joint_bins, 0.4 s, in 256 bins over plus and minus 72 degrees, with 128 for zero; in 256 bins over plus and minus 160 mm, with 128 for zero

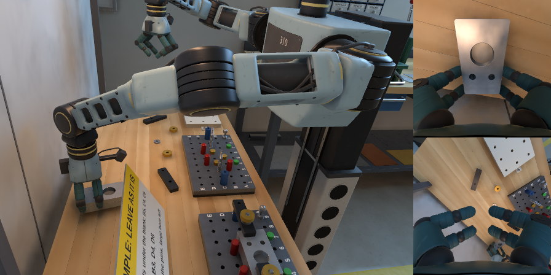R joints 85 72 -65 118 -82 108 82, 403 -301 251, 0 0 -100, -82 58 0, 17, tips 19 -17 109, 19 17 109, -19 17 109, -19 -17 109. L joints 93 11 -126 57 -66 62 143, 574 108 17, 0 0 -100, -23 97 0, 51, tips 19 34 117, 19 -34 119, -19 -34 118, -19 34 118. Torso joints 736. Base. Camera 438 671 516, -20 -84 -50, -98 18 9

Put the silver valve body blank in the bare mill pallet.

128 128 128 128 128 128 128 40 128 128 128 128 128 128 128 128 128 128 128 128 132 130 129 131 129 130 129 83 128 128 128 128 128 128 128 128 128 128 128 128 128 128 128 128
